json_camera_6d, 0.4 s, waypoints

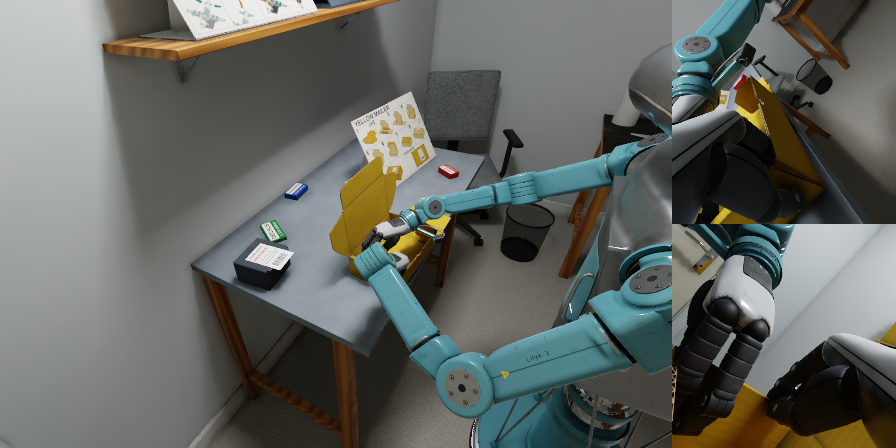R 92 94 968, -52 82 25, -72 -27 -63, 0, tips 16 46 123, 22 60 128, 4 47 125. L 152 158 945, 0 69 73, -55 61 -57, 9, tips 14 -33 125, 21 -56 125, 4 -57 126. Base. Camera 734, -5 -80 -60
{"right": {"position": [0.092, 0.094, 0.968], "rotation": [0.451, 0.511, -0.732, -0.724, -0.269, -0.635], "gripper": 0.000, "thumb": [0.016, 0.046, 0.123], "index": [0.022, 0.060, 0.128], "middle": [0.004, 0.047, 0.125]}, "left": {"position": [0.152, 0.158, 0.945], "rotation": [0.832, 0.400, -0.383, -0.554, 0.606, -0.570], "gripper": 0.009, "thumb": [0.014, -0.033, 0.125], "index": [0.021, -0.056, 0.125], "middle": [0.004, -0.057, 0.126]}, "base": [0.000, 0.000, 0.000]}

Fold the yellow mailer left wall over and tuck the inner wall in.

{"right": {"position": [0.094, 0.111, 0.982], "rotation": [0.438, 0.519, -0.734, -0.747, -0.244, -0.618], "gripper": 0.001, "thumb": [0.016, 0.047, 0.122], "index": [0.021, 0.047, 0.124], "middle": [0.004, 0.046, 0.125]}, "left": {"position": [0.152, 0.159, 0.946], "rotation": [0.833, 0.398, -0.385, -0.554, 0.605, -0.572], "gripper": 0.014, "thumb": [0.015, -0.030, 0.124], "index": [0.021, -0.060, 0.125], "middle": [0.004, -0.060, 0.126]}, "base": [0.000, 0.000, 0.000]}
